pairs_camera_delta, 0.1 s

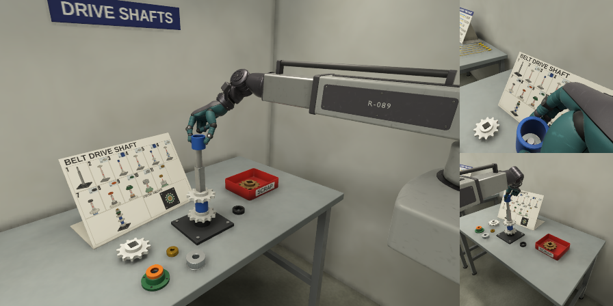R -102 -44 869, -19 97 -15, -92 -12 38, 37, tips 15 18 122, 23 70 123, 6 71 123, -8 29 65, -17 31 56. Base. Camera 560, -1 -94 -33

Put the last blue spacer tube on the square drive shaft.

position x=+1 y=+20 z=+7 rotation rx=+0.1 ry=+0.0 rz=+0.0 grip=-15 thumb thumb_x=+2 thumb_y=+23 thumb_z=-6 index index_x=-1 index_y=-11 index_z=-2 middle middle_x=-1 middle_y=-11 middle_z=-3 ring ring_x=+0 ring_y=+0 ring_z=-1 little little_x=+1 little_y=+0 little_z=+1 | base forward=+0 left=+0 turn_left=+0.0
